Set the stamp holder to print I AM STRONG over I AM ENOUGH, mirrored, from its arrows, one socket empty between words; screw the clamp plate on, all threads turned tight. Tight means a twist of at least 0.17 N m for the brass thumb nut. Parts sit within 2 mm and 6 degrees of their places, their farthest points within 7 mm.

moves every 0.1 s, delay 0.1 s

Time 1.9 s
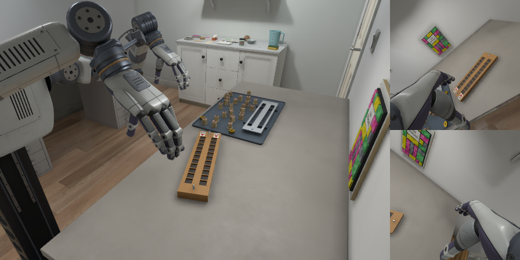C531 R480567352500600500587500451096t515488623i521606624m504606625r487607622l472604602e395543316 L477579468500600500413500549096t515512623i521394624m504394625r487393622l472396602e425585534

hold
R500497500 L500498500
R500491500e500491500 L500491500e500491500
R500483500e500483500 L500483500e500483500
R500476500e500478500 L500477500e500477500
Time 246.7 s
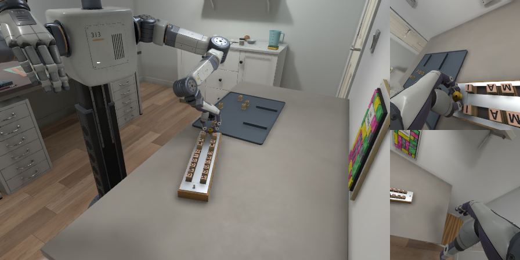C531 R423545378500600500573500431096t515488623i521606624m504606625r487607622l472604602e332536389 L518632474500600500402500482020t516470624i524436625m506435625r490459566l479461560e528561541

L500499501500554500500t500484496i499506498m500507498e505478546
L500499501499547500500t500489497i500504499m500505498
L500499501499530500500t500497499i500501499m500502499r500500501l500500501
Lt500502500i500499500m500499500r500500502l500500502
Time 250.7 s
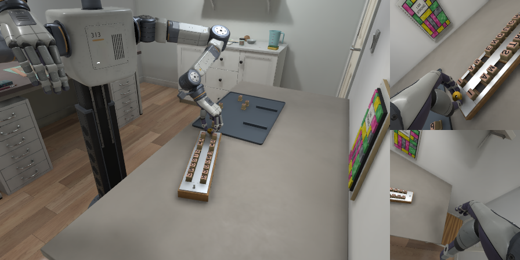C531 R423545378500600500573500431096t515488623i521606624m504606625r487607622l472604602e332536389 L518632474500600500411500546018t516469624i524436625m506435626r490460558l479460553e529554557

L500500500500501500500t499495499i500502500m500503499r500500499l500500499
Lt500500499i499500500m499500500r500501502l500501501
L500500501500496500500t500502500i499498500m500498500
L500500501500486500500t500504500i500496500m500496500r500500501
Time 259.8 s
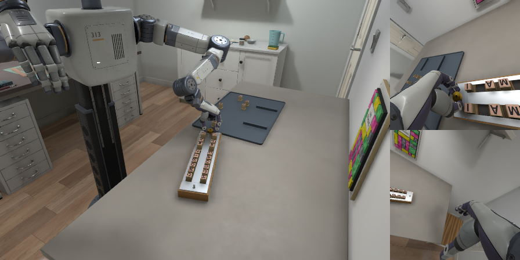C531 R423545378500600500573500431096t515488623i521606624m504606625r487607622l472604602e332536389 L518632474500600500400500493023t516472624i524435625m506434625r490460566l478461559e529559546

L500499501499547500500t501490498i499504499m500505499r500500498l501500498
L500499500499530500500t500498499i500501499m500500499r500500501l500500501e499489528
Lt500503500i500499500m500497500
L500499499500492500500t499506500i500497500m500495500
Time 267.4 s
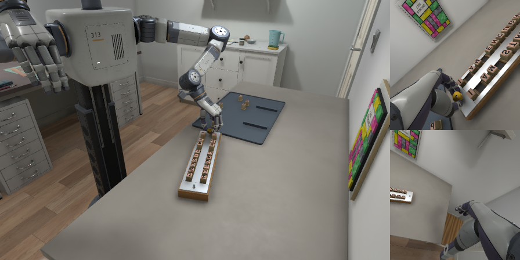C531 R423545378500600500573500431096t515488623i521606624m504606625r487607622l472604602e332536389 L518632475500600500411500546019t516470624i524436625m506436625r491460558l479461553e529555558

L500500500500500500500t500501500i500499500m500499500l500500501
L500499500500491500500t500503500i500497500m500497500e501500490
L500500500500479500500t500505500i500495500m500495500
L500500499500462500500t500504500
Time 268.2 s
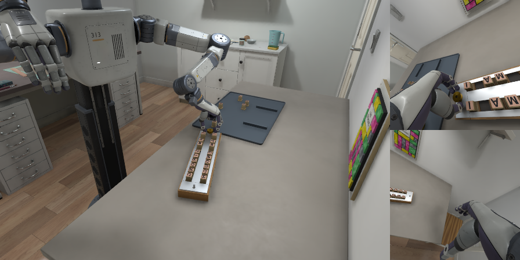C531 R423545378500600500573500431096t515488623i521606624m504606625r487607622l472604602e332536389 L518632475500600499406500465028t515474624i524431625m506431625r491460562l478461557e527565537

L499500500501488500500i499505500m500505500
L500500501500512500500t500496500i500505500m500501500e503492505
L500500501500531500500t500499500i500501500m500502499
L500500501500546500500t500495499i500503499m500504499r500500499
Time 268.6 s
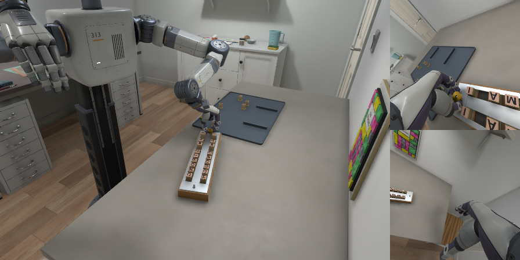C531 R423545378500600500573500431096t515488623i521606624m504606625r487607622l472604602e332536389 L518632475500600500409500458021t515471625i524437626m506435626r490460566l478461559e527564538

L499500501500554500500t501488497i499505498m500506498r500500497l501500497e506479539
L500500501500553500500t501486496i499506498m500507498
L500500501500547500500t500490497i499504499m500505498l501500499
L500500501499530500500t500497499i500501499m500501499r500500501l500500501e499489528
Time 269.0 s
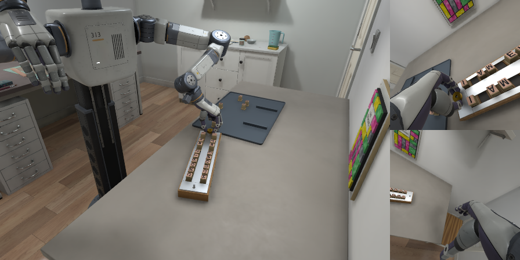C531 R423545378500600500573500431096t515488623i521606624m504606625r487607622l472604602e332536389 L518632475500600501405500530019t516470624i524437625m506436625r490460563l479461557e529556555

Lt499502500i500499500m500498500r500500502l500500502
L500500500500493500500t499504500i500497500m500497500
L500500500500479500500t499506500i500495500m500495500l500500501
L500500499500462500500t499505500i500494500r500500501e500513466
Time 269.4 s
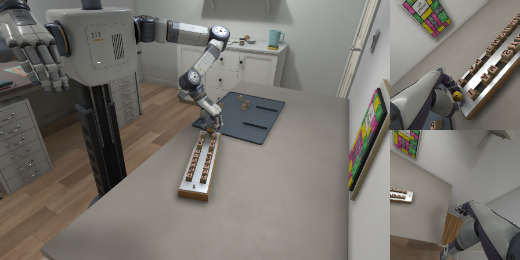C531 R423545378500600500573500431096t515488623i521606624m504606625r487607622l472604602e332536389 L518632475500600500408500538025t516473624i524434625m506433625r490460565l479461559e529556554

L501500499500448500500t499501500i500498500m500499500l500500501
L500500498500442500500e494522455
L499501499500444500500t500494500i500505500m500505500
L500500499501464500500i500505500m500505500
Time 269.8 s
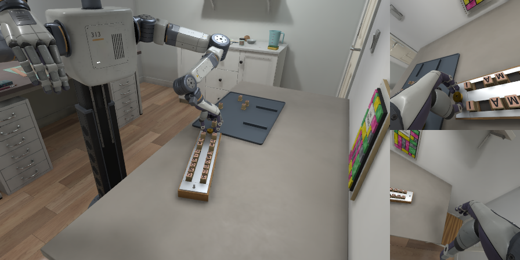C531 R423545378500600500573500431096t515488623i521606624m504606625r487607622l472604602e332536389 L518632475500600499406499466029t515475624i524431625m506431625r490460566l478461560e527565537

L500500500501487500500t500495500i500505500m500505500
L500499501500512500500t500496500i500505500m500501499
L499500501500531500500t500501500i500505500e506485516
L500500501500546500500t500498499i499502499m500503499
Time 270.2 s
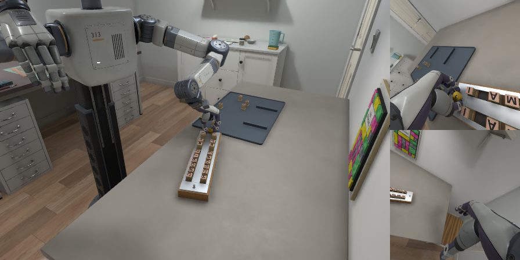C531 R423545378500600500573500431096t515488623i521606624m504606625r487607622l472604602e332536389 L518632475500600500409500458021t516471625i524437626m507434625r490460566l478461560e527564538

L500500501500554500500t499492498i499503499m500506499r500499499l501500499
L499500501500553500500t500486496i499505498m499507498r500500497l501500497e504479543
L499499501500547500500t500489497m500505498r500500498l501500498
L500499501500530500500t500497499i500502499m500501499r500501500l500500501
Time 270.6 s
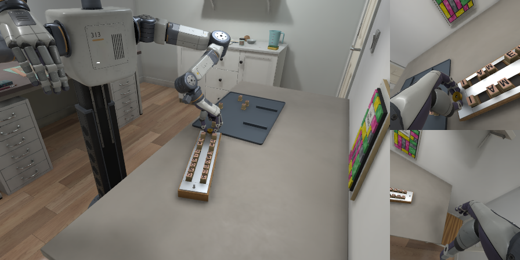C531 R423545378500600500573500431096t515488623i521606624m504606625r487607622l472604602e332536389 L518632475500600500405500530019t516470624i524437625m506436625r490460564l479461558e529556555

Lt500503500i500499500m500498500r500500502
L500500500499493500500t499505500i500497500m500496500
L500500500499479500500t499506500i500495500m500495500l500500501e501506482
L500500499500462500500t499503500
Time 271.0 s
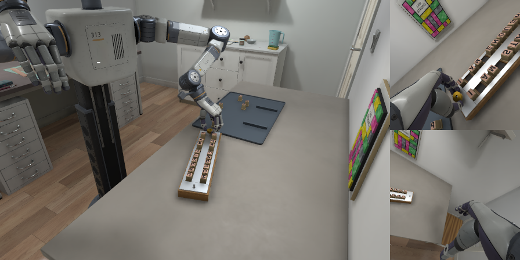C531 R423545378500600500573500431096t515488623i521606624m504606625r487607622l472604602e332536389 L518632475500600500407500538025t517474624i524435625m506433625r490460565l478461559e529556554

L501500498500448500500t499500500m500499500e498518456
L500500498500442500500m500501500
L499500499501445500500t499495500i499505500m500505500
L499500500501463500500
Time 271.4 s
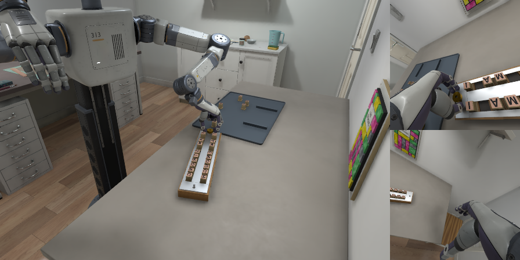C531 R423545378500600500573500431096t515488623i521606624m504606625r487607622l472604602e332536389 L518632474500600499406500466029t516475624i524431625m506431625r490460566l478461560e527565537

L500500501501487500500t500496500i500505500m500505500e498503491
L500500501500512500500t500496500i500505500m500500499
L499500500500531500500t500501500i500501500m500501500
L499500500500545500500t500495499i499502499m500503499l501500499e507482529
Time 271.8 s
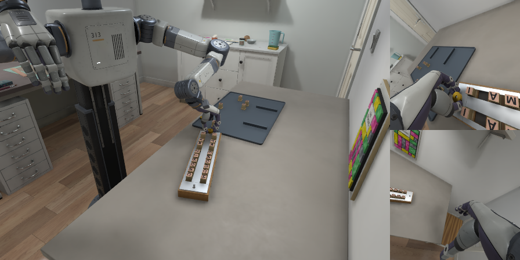C531 R423545378500600500573500431096t515488623i521606624m504606625r487607622l472604602e332536389 L518632475500600500409500458021t516471624i524437626m507434625r490460566l478461560e527564538

L500500501500554500500t500490497i499505498m500506498r500500497l501500497
L500500501500555500500t500489497e504478544
L500499501500547500500t500488496i499506498r500500497l501500497
L500499501499529500500t500487496i499506498m499506498r500500497l501500498
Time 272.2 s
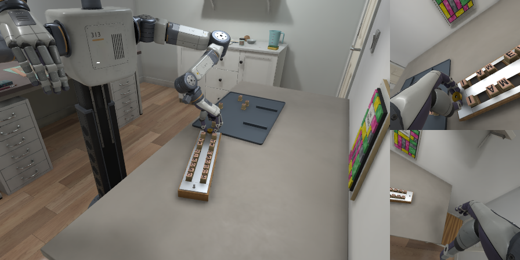C531 R423545378500600500573500431096t515488623i521606624m504606625r487607622l472604602e332536389 L517632475500600501405500531019t516470624i524437625m507435625r490460563l479461557e529556555

L500499501499511500500l500500498
Lt499488497r500500497l500500498
Lt499493498i499505499m500504499l500500498
Lt499495498i500503499m500503499
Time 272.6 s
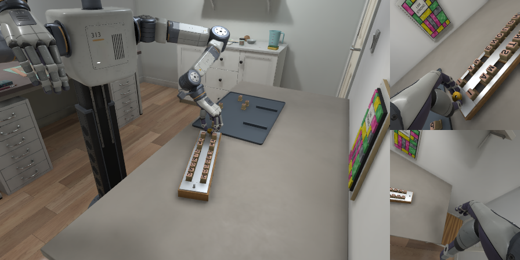C531 R423545378500600500573500431096t515488623i521606624m504606625r487607622l472604602e332536389 L517632475500600500411500546019t516470624i523437625m506435625r490460560l479460554e529555558

L501500501500501500500t500498500i500501500m500501500r500500501l500500501
L501500501500500500500t500501500i500499500m500499500
L500500501500491500500t500502500i500497500m500497500
L500500500500479500500t500503500i500495500m500495500e501506480
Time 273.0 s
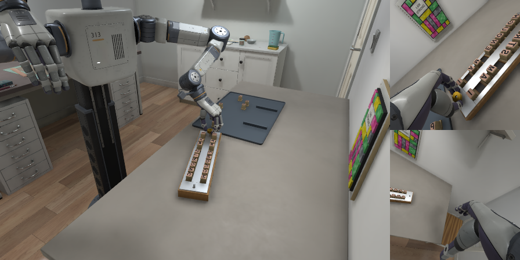C531 R423545378500600500573500431096t515488623i521606624m504606625r487607622l472604602e332536389 L518632475500600500411500545022t517472624i524436625m506434625r490461560l478460555e529556557

L500500499500462500500m500497500
L500500498500448500500t500501500i500499500m500500499r500500501l500500501e498518455
L499501499500442500500t499500500m500501500r500500502l500500502
L500500499501444500500t499495500i500505500m500504500r500499506l501501505e492521461
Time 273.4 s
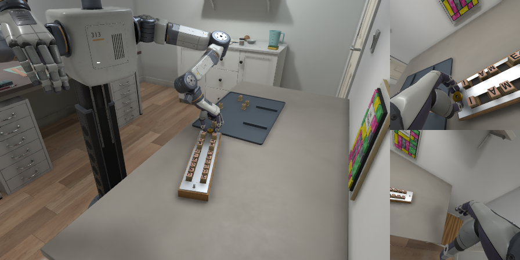C531 R423545378500600500573500431096t515488623i521606624m504606625r487607622l472604602e332536389 L518632475500600499401500486027t516474624i524432625m506432625r490461561l478460555e528563541

L499500500501463500500t499496500i500505500
Lt499496500i500505500m500504500
L500500501500512500500t500496500i500501500m501500500
L500500501500531500500t500498499i499502499m500501499
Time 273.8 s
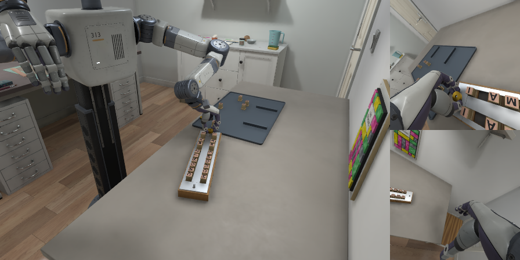C531 R423545378500600500573500431096t515488623i521606624m504606625r487607622l472604602e332536389 L518632475500600499415500448021t515470624i524436626m506434626r490460566l479461560e527566536

L500500500500546500500t500493498i499504499m500504499r500500498l500499498e507481529
L500500501500554500500t500488496i499507498m499506498r500500497l500500497
L500500501500554500500t500487496i499507498m500506498l501500497
L500500501500547500500t500490497i499505498m500504498e501482541
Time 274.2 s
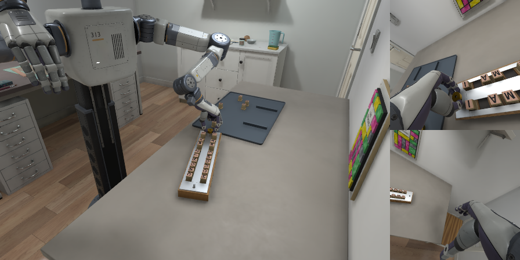C531 R423545378500600500573500431096t515488623i521606624m504606625r487607622l472604602e332536389 L518632475500600500401500513018t516469624i524437625m506435625r490460564l479461558e529558551

L500499501500530500500t500497500i500501500m500501500r500500501l500500501
Lt500502500i500498500m500498500
L500500500500493500500t499504500i500497500m500496500
L500500500500479500500t499505500i500496500m500495500
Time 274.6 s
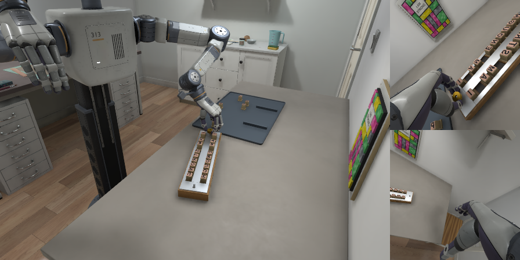C531 R423545378500600500573500431096t515488623i521606624m504606625r487607622l472604602e332536389 L518632475500600500411500545021t517471624i524436625m506434625r491460565l479461558e529555556

L500500499500462500500m500497500e500514466
L501500499500449500500t499501500m500501500r500500501l500500501
L500500499500442500500m500502500e494522455
L499500499500444500500t499495500i500505500m500504500l500500501
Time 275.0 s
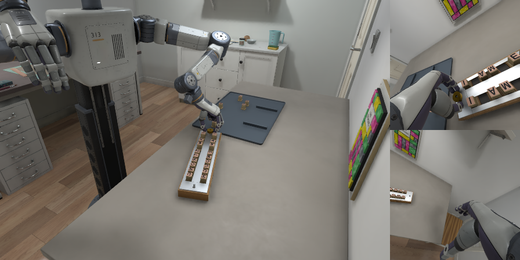C531 R423545378500600500573500431096t515488623i521606624m504606625r487607622l472604602e332536389 L518632475499600499401499487028t516475624i524432625m506431625r491460565l479461559e528563541

L499500499501463499500m500504500
Li500506500m500504500
L500500501500512500500t500496500i500500499m500499500
L499500501500531501500t500499500i500502500m500501500e506485517
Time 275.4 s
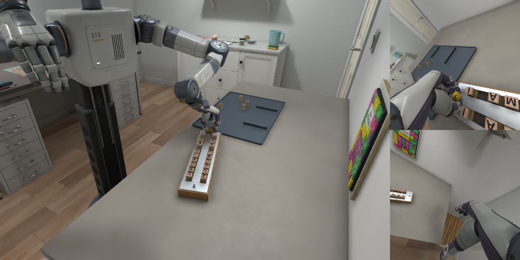C531 R423545378500600500573500431096t515488623i521606624m504606625r487607622l472604602e332536389 L518632475500600500415500448021t515471624i524436626m506433626r491460566l479461559e527566536

L500500501500546500500t500495499i499504499m500504499l500500499
L500500501500554500500t500490497i499508498m500506498r500500497l501500497e507477540
L500500501500554500500t500486495i499508497m500506497
L500499501500548500500t500490497i499505498m500504498r500500498
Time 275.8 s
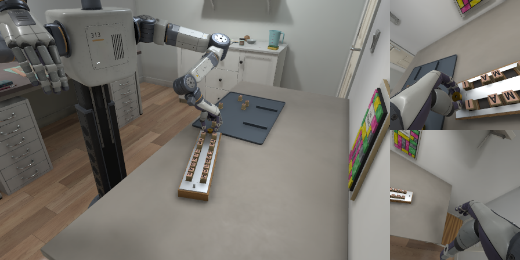C531 R423545378500600500573500431096t515488623i521606624m504606625r487607622l472604602e332536389 L518632475500600500401500513019t516470624i524437625m506435625r491460564l479461557e529558551

L500499501499529500500t500497499i500501500m500501500r500500501l500500501
Lt500502501i500498501m500498501r500500502
L501499500500493500500t500504500i500497500m500496500r500500502e501499494
L501500499500479500500t499506500i500495500m500495500l500500501
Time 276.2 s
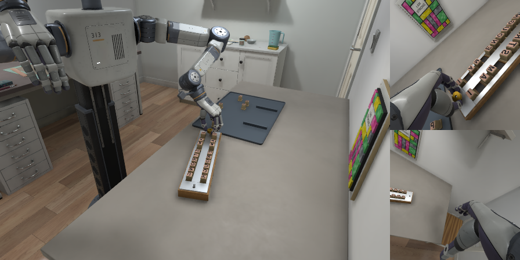C531 R423545378500600500573500431096t515488623i521606624m504606625r487607622l472604602e332536389 L518632475500600500411500545022t516471625i524436626m506433625r491460564l479461558e529556557

L500501499500462500500t499505500i500494500r500500501l500500501
L500501499500448500500t499502500i500498500m500501500l500500501e497520456
L500500499500442500500m500502500l500500501
L500499499501445500500t500494500i499506500m500505500r499500501e492520461
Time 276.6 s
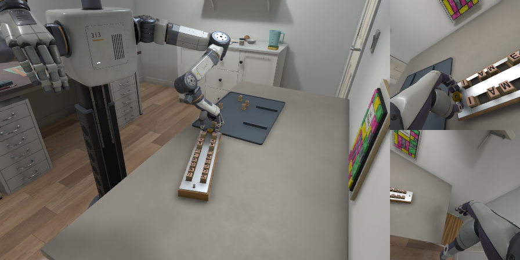C531 R423545378500600500573500431096t515488623i521606624m504606625r487607622l472604602e332536389 L518632475499600499401499485030t515476624i524431626m506431625r491460566l479461559e528563541

L499500500501464500500m500505500
L500500500501487499500t500495500i500506500m500505500
L499500501500512500500t500496500i500502500m500500499
L499500500500531500500t500499499i500502499m500502499
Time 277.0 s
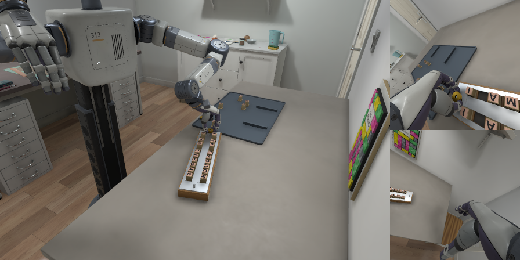C531 R423545378500600500573500431096t515488623i521606624m504606625r487607622l472604602e332536389 L518632475500600500415500448021t515471625i524436626m506434626r490460566l479461559e527566536

L500500500500546500500t500494498i499504498m500504498r500500499l500500499e507481529
L500500501500554500500t500489497i499507498m500507498r500500497l501500497
L500500501500553500500t500486496i499507498m500507498e504479544
L500499501500547500500r500500497l501499497
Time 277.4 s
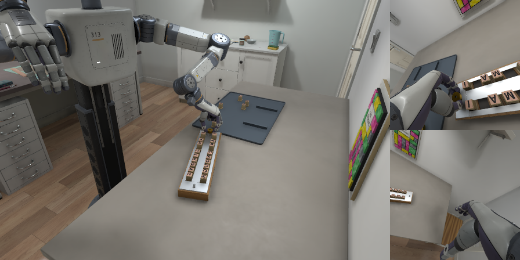C531 R423545378500600500573500431096t515488623i521606624m504606625r487607622l472604602e332536389 L518632475500600500401500513018t516470624i524438625m507435625r490460564l479461558e529558551

L500499501499529500500r500500497l501499497
Lr500500497
Lr500500497l500500498
L501499500500500500500
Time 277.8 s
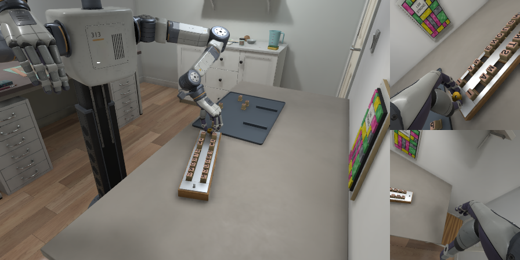C531 R423545378500600500573500431096t515488623i521606624m504606625r487607622l472604602e332536389 L517632475500600500411500546018t516469624i524438625m507435625r490460561l479460554e529556558

Lt499487496r500499497l500500498
hold
hold
Lr500499499l500499499
